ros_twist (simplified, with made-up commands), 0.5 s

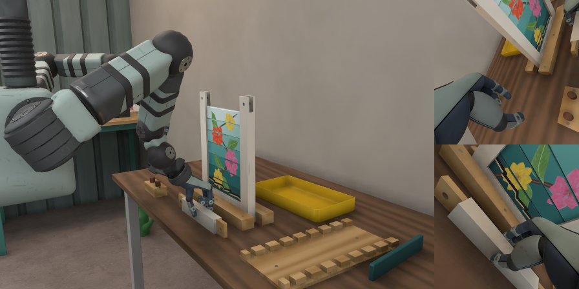R 446 -36 29, 5 -4 -100, 100 2 4, 21, tips 12 22 106, 19 55 107, 3 55 109, -9 33 55. L 463 294 198, -1 0 -100, -87 50 1, 18, tips 13 -18 104, 13 -61 105, 5 -36 62, -8 -34 55. Base. Camera 21 -910 422, 47 86 -21, 87 -49 -3

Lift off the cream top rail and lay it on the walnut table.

right_twist: {linear: {x: 0.000, y: 0.001, z: 0.055}, angular: {x: 0.00, y: 0.00, z: 0.00}}
right_gripper: {position: 0.030}
right_thumb: {thumb_x: 0.001, thumb_y: -0.015, thumb_z: -0.001}
right_index: {index_x: -0.002, index_y: 0.013, index_z: -0.001}
right_middle: {middle_x: 0.000, middle_y: 0.012, middle_z: -0.003}
right_ring: {ring_x: 0.000, ring_y: 0.000, ring_z: 0.000}
left_twist: {linear: {x: 0.000, y: 0.000, z: 0.000}, angular: {x: 0.00, y: 0.00, z: 0.00}}
left_gripper: {position: 0.018}
left_thumb: {thumb_x: 0.000, thumb_y: 0.000, thumb_z: 0.000}
left_index: {index_x: 0.000, index_y: 0.000, index_z: 0.000}
left_middle: {middle_x: 0.000, middle_y: 0.000, middle_z: 0.000}
left_ring: {ring_x: 0.000, ring_y: 0.000, ring_z: 0.000}
cmd_vel: {linear: {x: 0.000, y: 0.000}, angular: {z: 0.000}}
